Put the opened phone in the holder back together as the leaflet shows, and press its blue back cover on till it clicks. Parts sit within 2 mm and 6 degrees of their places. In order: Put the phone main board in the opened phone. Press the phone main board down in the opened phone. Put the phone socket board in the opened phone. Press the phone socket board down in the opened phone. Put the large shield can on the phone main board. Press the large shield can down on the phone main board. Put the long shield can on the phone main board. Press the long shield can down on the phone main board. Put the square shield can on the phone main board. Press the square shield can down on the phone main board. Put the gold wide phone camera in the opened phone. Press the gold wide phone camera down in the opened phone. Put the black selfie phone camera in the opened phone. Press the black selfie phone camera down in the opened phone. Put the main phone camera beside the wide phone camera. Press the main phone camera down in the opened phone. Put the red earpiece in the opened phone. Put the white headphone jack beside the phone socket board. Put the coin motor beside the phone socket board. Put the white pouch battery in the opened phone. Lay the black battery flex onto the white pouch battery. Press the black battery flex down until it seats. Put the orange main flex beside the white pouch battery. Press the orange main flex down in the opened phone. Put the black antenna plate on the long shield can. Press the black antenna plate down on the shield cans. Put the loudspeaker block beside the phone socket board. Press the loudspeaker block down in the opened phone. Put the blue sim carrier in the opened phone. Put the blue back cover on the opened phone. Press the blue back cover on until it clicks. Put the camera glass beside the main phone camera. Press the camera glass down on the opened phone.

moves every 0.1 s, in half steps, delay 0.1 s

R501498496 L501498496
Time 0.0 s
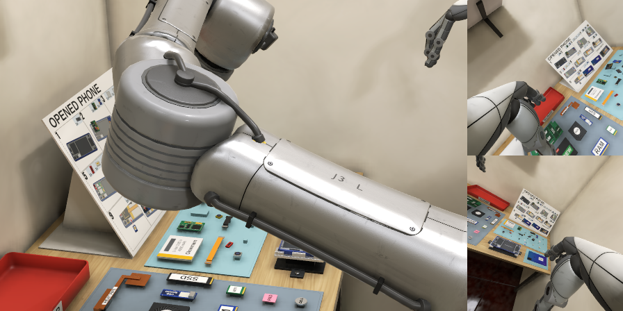C524 R604603574500600500414500551104t509490633i525612635m507613635r489613631e694606547 L483611499500600500586500449104t509510633i525388635m506387635r489387631e490564399

B503497504
B512490513
R500498500 L500500500 B523481526
B534474539
B542468548
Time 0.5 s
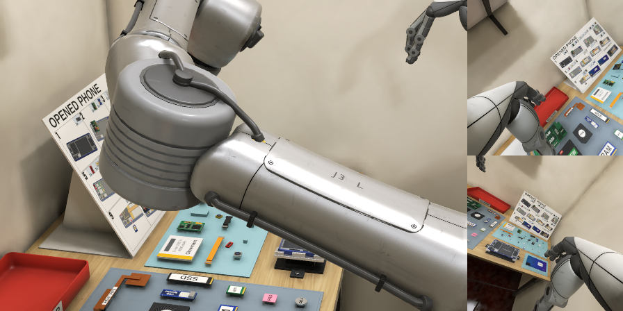C524 R589603582500600500411500545104t509490633i525612635m507613635r489613631e680606562 L474611499500600500589500455104t509510633i525388635m506387635r489387631e487565401

B547464553
B548463554
L504494493 B546465552
B540469546
B532475537
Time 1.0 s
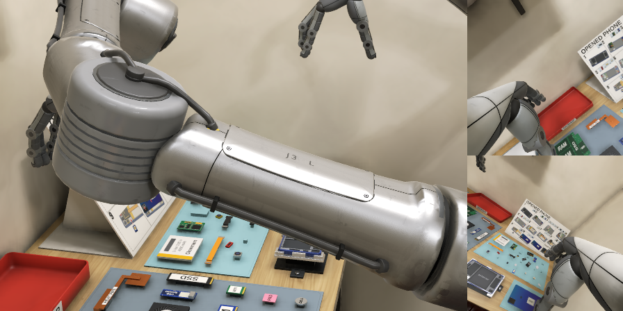C524 R539603602500600499403501526104t509490633i525612635m507613635r489613631e637606597 L444612497500600500597499474104t509510633i525388635m506387635r489387631e478564401

B521483524
B509492511
hold
hold
hold
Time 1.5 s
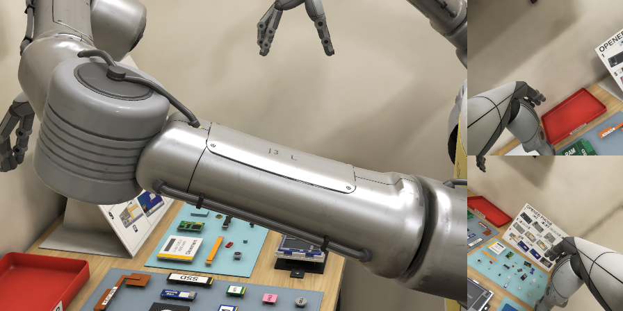C524 R533602603500600500403500523104t509490633i525612635m507613635r489613631e626606604 L441610495500600500597500477104t509510633i525388635m506387635r489387631e476564401

hold
hold
hold
hold
hold
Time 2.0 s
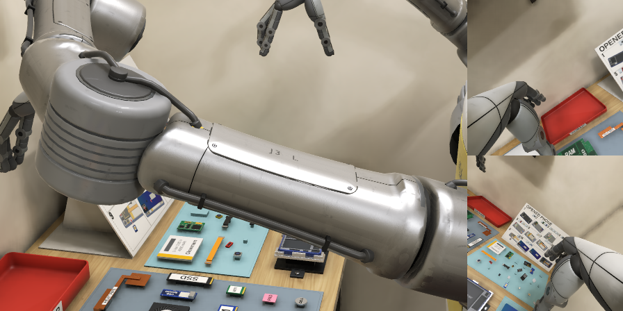C524 R532603603500600500403500523104t509490633i525612635m507613635r489613631e626606604 L440611495500600500597500477104t509510633i525388635m506387635r489387631e476564402

hold
hold
hold
hold
Re502496499 Le498498504
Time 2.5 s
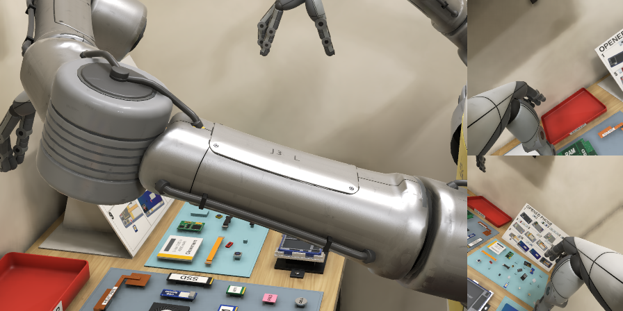C524 R532603603500600500403500523104t509490633i525612635m507613635r489613631e626606604 L440611495500600500597500477104t509510633i525388635m506387635r489387631e476564402

hold
Re503494498 Le497494502
Re506494498 Le495492504
Re508490497 Le495488504
R503500498e508492497 L502502496e495490504
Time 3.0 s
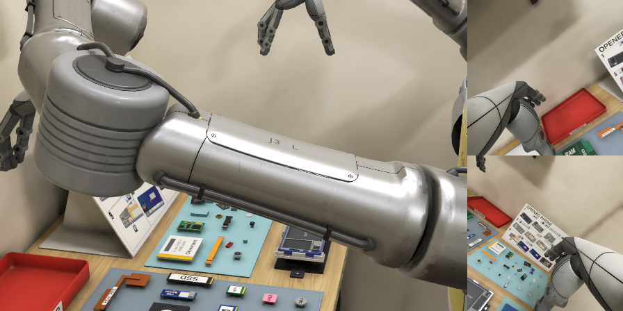C524 R532603603500600500403500523104t509490633i525612635m507613635r489613631e627605603 L440611495500600500597500477104t509510633i525388635m506387635r489387631e475562402

Re508490497 Le495488504
R502500496e509488496 Le495486504
Re509486496 Le494484505
Re508484494 Le494484505
Re510484493 Le494484505
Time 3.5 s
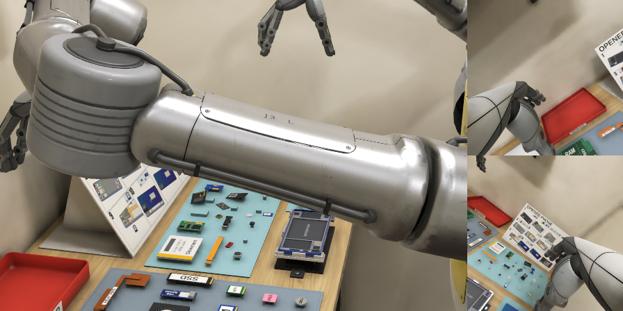C524 R532603603500600500403500523104t509490633i525612635m507613635r489613631e630602602 L440611495500600500597500477104t509510633i525388635m506387635r489387631e474557402

Re510484493 Le494484505
Re510482493 Le494482505
Re510482493 Le494482505
Re508482491 Le495482506
Re508480491 Le495480506
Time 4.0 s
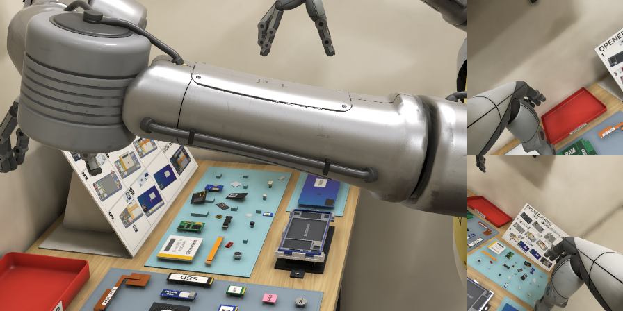C524 R532603603500600500403500523104t509490633i525612635m507613635r489613631e633598600 L440611495500600500597500477104t509510633i525388635m506387635r489387631e473552402

Re510478490 Le495480506
Re510478490 Le495482506
Re508478491 Le495482506
Re507480490 Le498482507
Re507480490 Le496482508
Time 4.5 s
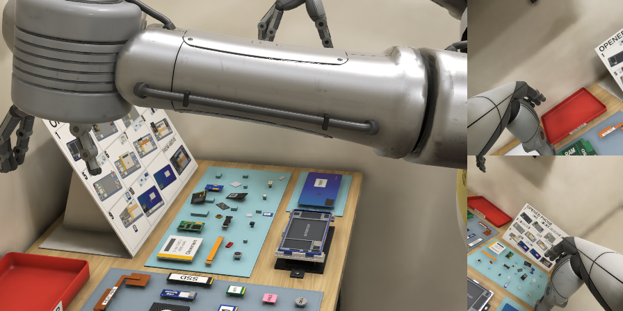C524 R532603603500600500403500523104t509490633i525612635m507613635r489613631e636592597 L440611495500600500597500477104t509510633i525388635m506387635r489387631e472546402

Re507478490 Le496482508
Re506478491 Le496482508
Re506480491 Le498484507
R500496497e504480492 Le498486507
Re503480490 Le498486507
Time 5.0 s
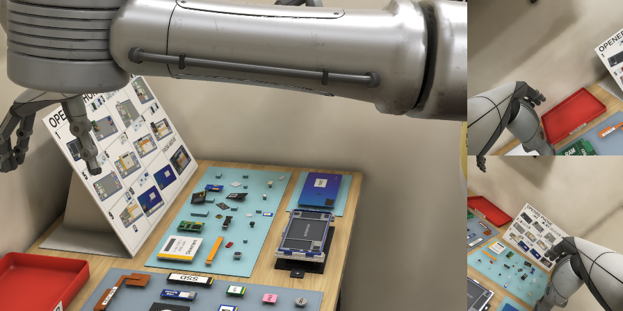C524 R532603603500600500403500523104t509490633i525612635m507613635r489613631e638587594 L440611495500600500597500477104t509510633i525388635m506387635r489387631e471541403

Re503484490 Le499486508
Re502486493 Le500490507
Re502490496 L503496498e499494506
R503496498e500490497 Le499494506
Re499492498 Le499494506
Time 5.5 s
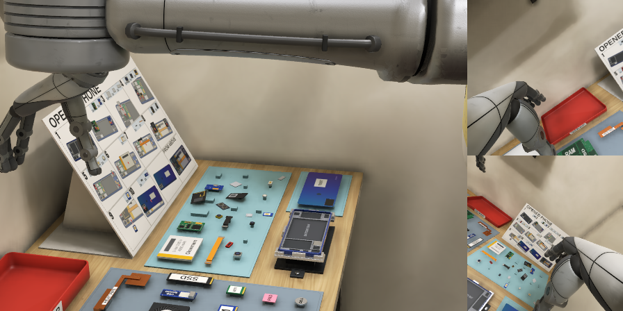C524 R532603603500600500403500523104t509490633i525612635m507613635r489613631e640583592 L440611495500600500597500477104t509510633i525388635m506387635r489387631e471538404

Re499494498 Le499496506
hold
hold
hold
hold
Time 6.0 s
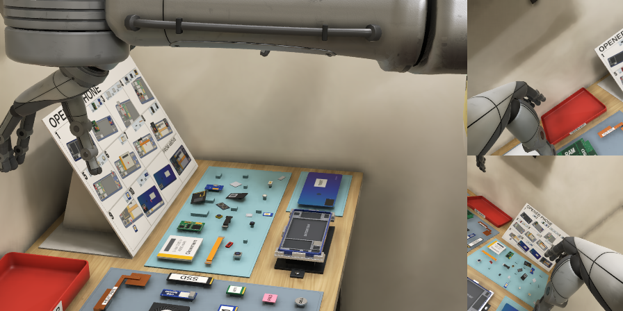C524 R532603603500600500403500523104t509490633i525612635m507613635r489613631e640583591 L440611495500600500597500477104t509510633i525388635m506387635r489387631e471537404

E499501
E483510
E455527
E426545
E410556
E415552
E441536
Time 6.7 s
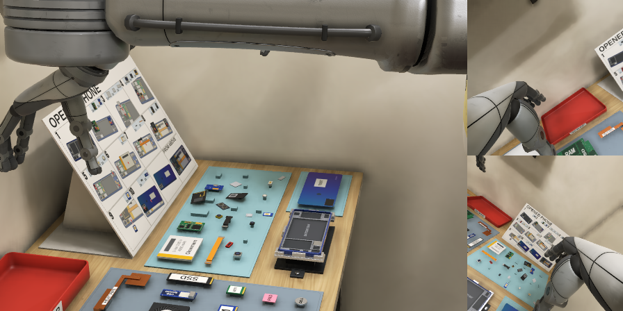C524 R532603603500600500403500523104t509490633i525612635m507613635r489613631e640582591 L440611495500600500597500477104t509510633i525388635m506387635r489387631e471537404

R502496497
hold
hold
hold
hold
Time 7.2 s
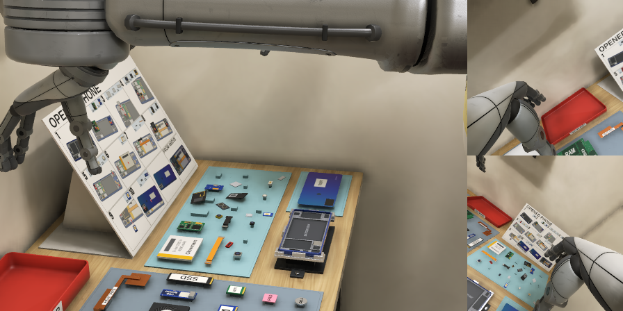C524 R532603603500600500403500523104t509490633i525612635m507613635r489613631e640582591 L440611495500600500597500477104t509510633i525388635m506387635r489387631e471537404

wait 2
Ri499500500m500495500r500499500
Ri496500500m499469495r499481501
Ri494500500m499443473r499449488
Ri493500499m500446455r500435456
Rm500471454r501455447
Rm501491477r502484460
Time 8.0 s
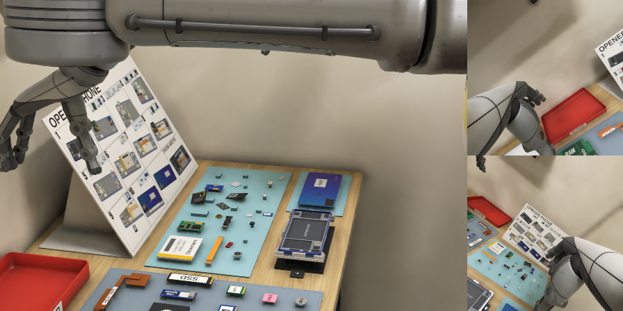C524 R532603603500600500403500523074t509490633i518609635m505551599r488548602e640582591 L440611495500600500597500477104t509510633i525388635m506387635r489387631e471537404

hold
Rm500499496r501499493
R499498497t501503501i500501500r500501495
R488510492502510505500t501507501i500498500
R475524487502520510500t502510501i500495500
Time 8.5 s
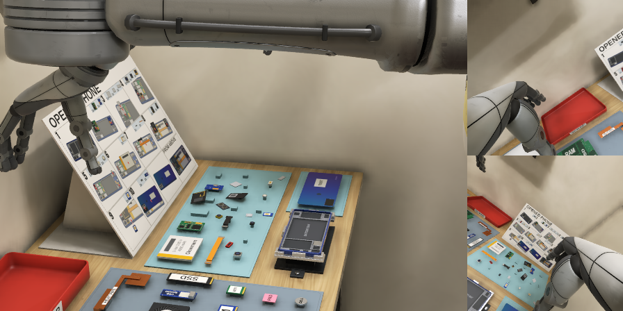C524 R532603603500600500403500524070t509491633i516608636m506547581r490543572e639584591 L440611495500600500597500477104t509510633i525388635m506387635r489387631e471537404

R457544478504534513500t502510500i500491500
R444558474505544516500t502509500i500491500
R435566469507548517500t502509497i500490496e428606456
R433570468508550515500t502510494i500490493
R433572468507550513500t503510491i500491491
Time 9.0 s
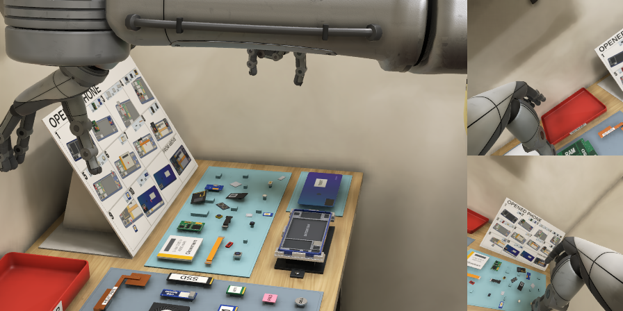C524 R516619598487599507421486560042t512510631i517590632m506547581r489544571e625606582 L440611495500600500597500477104t509510633i525388635m506387635r489387631e471537404

R433574468508550511500t503510491i500491492
R435576469507550508500t502509494i500491495
R435578469504550505500t502509497i501490497
R437582470502550501500i500497499e393556427
R438584473500550500500i500497500e394542430
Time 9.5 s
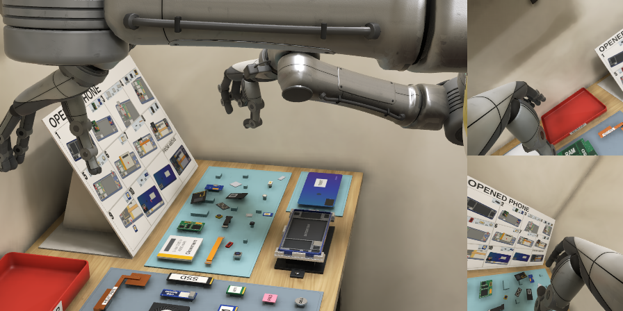C524 R500638591487598517453479586022t515524622i517577624m506547581r489544571e599627563 L440611495500600500597500477104t509510633i525388635m506387635r489387631e471537404

R441586474496550500500t500503500i500497500e397532429
R443588475491550500500t499499502i501492498m501500499r500500499e397522429
R448590478489550499500t500499500i500499500r499500500e401514434
R454592481488548501500t500503499i500498500r500500501e404504437
R463590485487548503500t501502499i500502501m500500501r500500501e413496442
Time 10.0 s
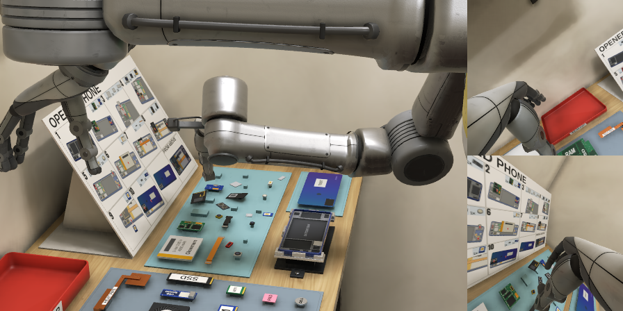C524 R485662586495599514496486599019t515525623i518573623m507547580r489544571e573633545 L440611495500600500597500477104t509510633i525388635m506387635r489387631e471537404

R472582488487548504500e421490453
R486568493487540504500
R495550497487528504500
R500526500492516503500
hold
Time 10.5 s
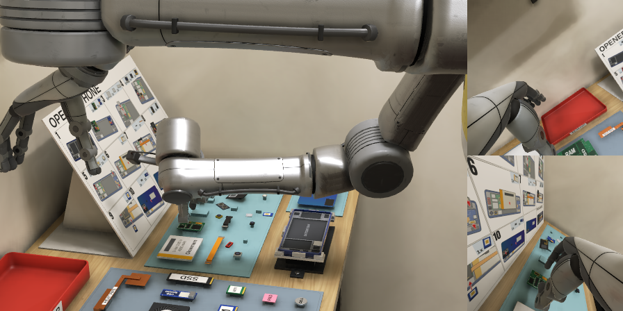C524 R479681583495600504531498595017t516527622i518574624m507547581r489544572e560631537 L440611495500600500597500477104t509510633i525388635m506387635r489387631e471536404

hold
hold
hold
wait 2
R503494499 L504496497
hold
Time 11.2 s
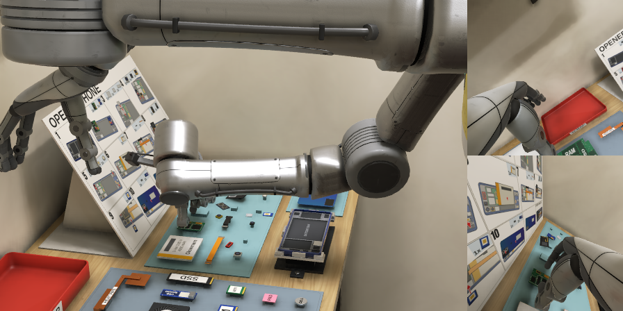C524 R480681583495600504532498595017t516527622i518574624m507547581r489544572e560631537 L440611495500600500597500477104t509510633i525388635m506387635r489387631e471536404

hold
L502498496
hold
R501502498
R504512497
R505518496502498501500
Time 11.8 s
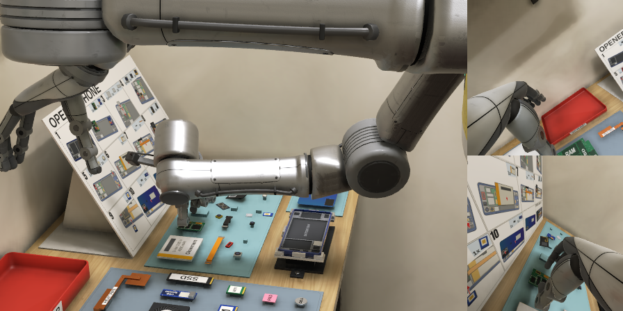C524 R480682583495600504532498595017t516527622i518574624m507547581r489544572e560631537 L440611495500600500597500477104t509510633i525388635m506387635r489387631e471536404

R504516497
R503510499
R503506499
R501502498
hold
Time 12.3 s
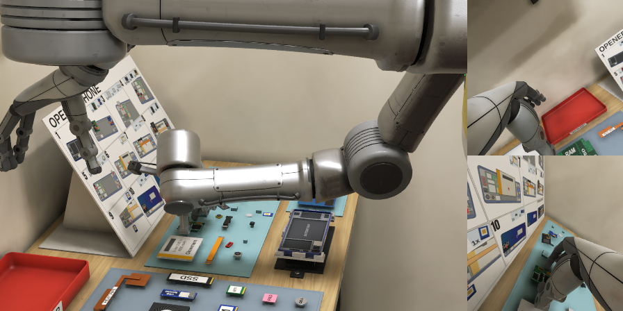C524 R480685583495600504531497595017t516527622i518574624m507547581r489544572e561631536 L440611495500600500597500477104t509510633i525388635m506387635r489387631e471536404

hold
Rt500501500i500499500
Rt501505500i500495500
hold
Rt501505500i501495500
Rt500502499i500498499m500500499r500500499
Rm500500497r500500498
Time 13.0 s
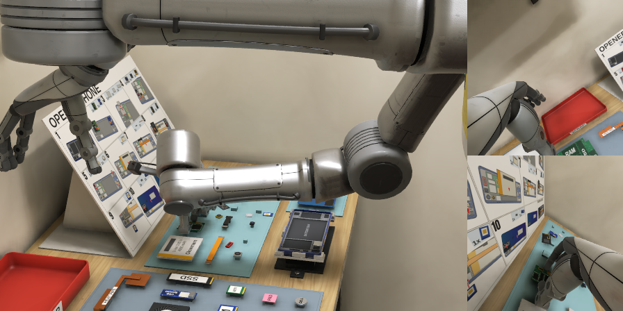C524 R480685583495600504531497595013t516530623i518571624m507547580r489544572e561631536 L440611495500600500597500477104t509510633i525388635m506387635r489387631e471536404

Rr500500497
R501492498m500500497r500500497
R503484499
R503478499
R504476497
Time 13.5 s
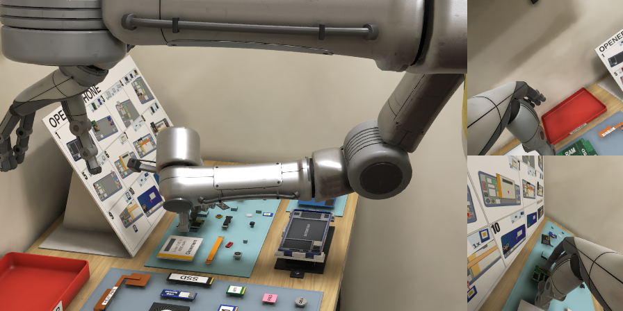C524 R480683583495600504531497595014t516529622i518572624m507547576r489544568e561631537 L440611495500600500597500477104t509510633i525388635m506387635r489387631e471536404

R502482496
hold
hold
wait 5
R517480489499500502500
R539464477497500501500
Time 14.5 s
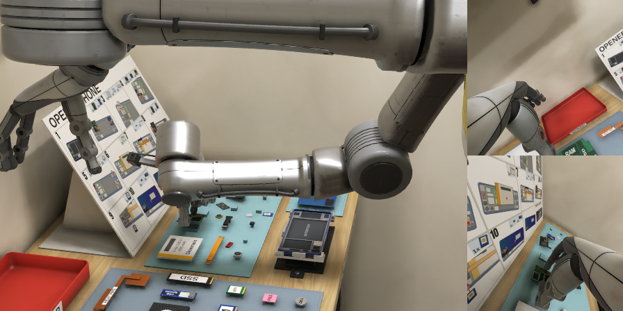C524 R480681583495600504531497595014t516529622i518572624m507547576r489544568e562632536 L440611495500600500597500477104t509510633i525388635m506387635r489387631e471536404

R567462460496500503500 L504498497
R588468446496500503500e578530475
R602478437496500503500e590530470
R604486437496500503500e593524462
R604494437496502503500e594520456
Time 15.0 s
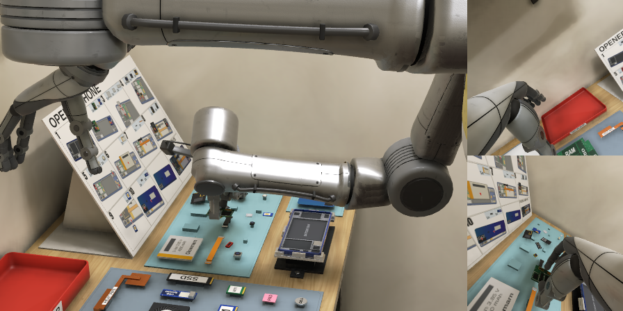C524 R500673571491600502531501595014t516529622i518572624m507547576r489544568e585639529 L440611495500600500597500477104t509510633i525388635m506387635r489387631e471536404

R603498436495502502500e595514454
R599504438495500502500e593508455
R591508445495500502500e589502458
R571514458e569500466
R549518471497500501500e545498478
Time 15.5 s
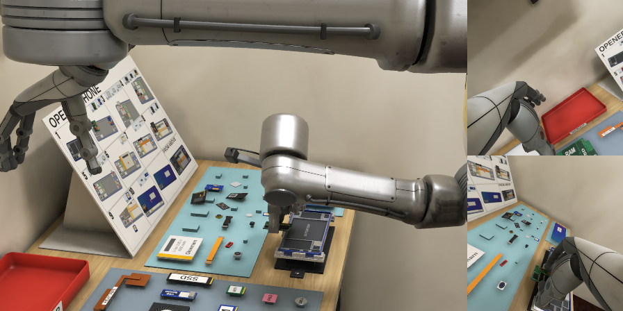C524 R527674555488599498531506595014t516529622i518572624m507547576r489544568e609641518 L440611495500600500597500477104t509510633i525388635m506387635r489387631e471536404

R523516485
R507510495
R501504498
hold
hold
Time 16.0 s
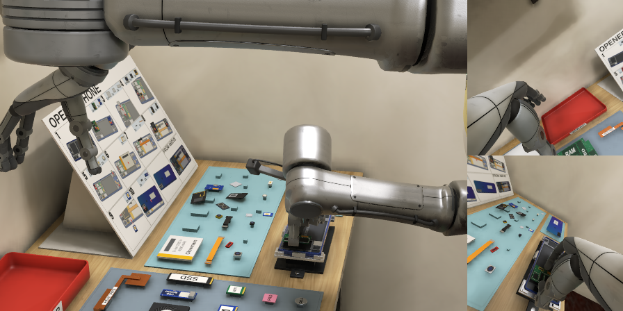C524 R529676553488599497531506595014t516529622i518572624m507547576r489544568e613641516 L440611495500600500597500477104t509510633i525388635m506387635r489387631e471537404

R503502499
R504504497
R504506497
R503506499
hold
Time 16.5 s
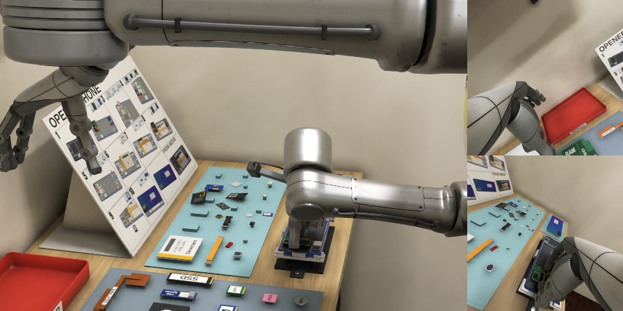C524 R530678553488599497531506595014t516529622i518572624m507547576r489544568e613641516 L440611495500600500597500477104t509510633i525388635m506387635r489387631e471536404

R503502499
hold
Rt500501500
Ri500499500
Rt500499500i500501500
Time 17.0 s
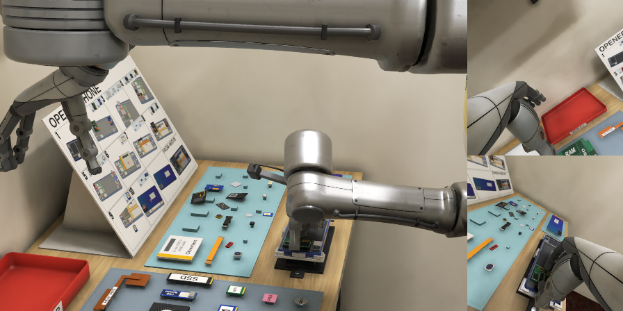C524 R530678553488599497531506595014t516529622i518572624m507547576r489544568e613641516 L440611495500600500597500477104t509510633i525388635m506387635r489387631e471537404

hold
Rt500498500i500502500
Rt500499500i500502500m500500502r500500501
Rm500500503r500500502
R501494498r500500503
R501490498
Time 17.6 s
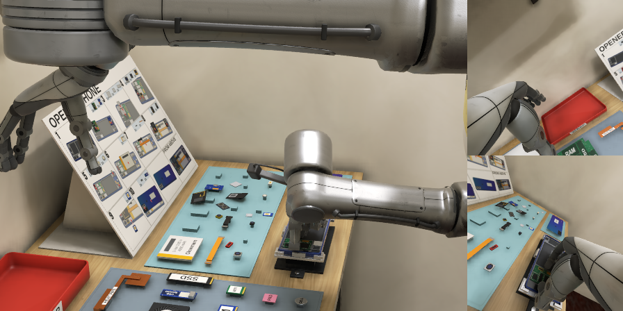C524 R530678553488599497531506595017t516528622i518574624m507547579r489543570e613641516 L440611495500600500597500477104t509510633i525388635m506387635r489387631e471537404

R501486498m500500501
R501484498
R501488498
hold
hold
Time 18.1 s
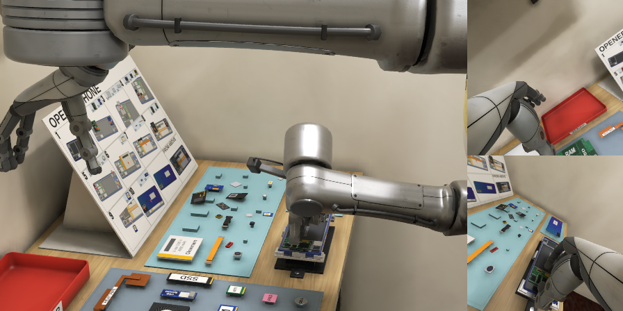C524 R530675553488599497531506595017t516528622i518574624m507547580r489544571e613641515 L440611495500600500597500477104t509510633i525388635m506387635r489387631e471537404

hold
R499500506505484496500
R498502513511468492500
R496504516519450489500e530488569
R496504516524440488500e539480583
R497504514522446489500
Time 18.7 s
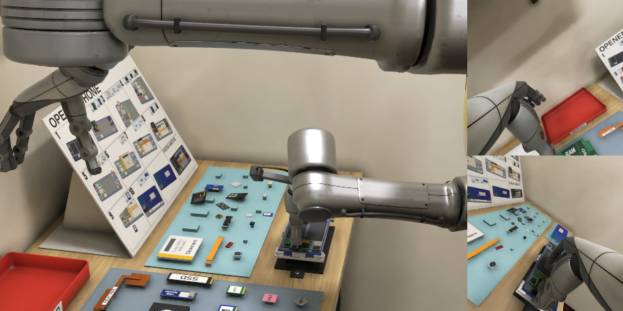C524 R529676556495600505504495600017t516528622i518574624m507547580r489544571e619638528 L440611495500600500597500477104t509510633i525388635m506387635r489387631e471536404

R499504511517460493500
R500506504508476497500
R500508500
R501516498
R503522499
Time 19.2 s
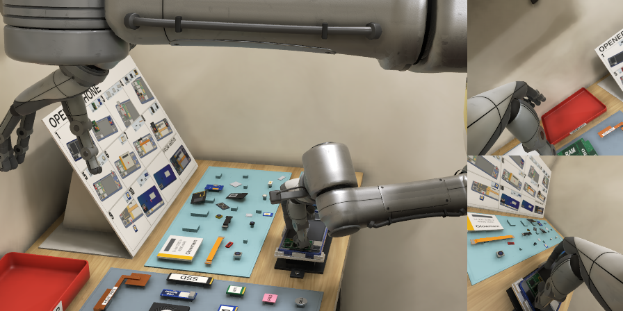C524 R528678558497599514479486597016t516528622i518574624m507547580r489544571e623636535 L440611495500600500597500477104t509510633i525388635m506387635r489387631e471536404

R503526499
R502528501t499497503
hold
R501526503t499495505
R501526503503502499500t499494505
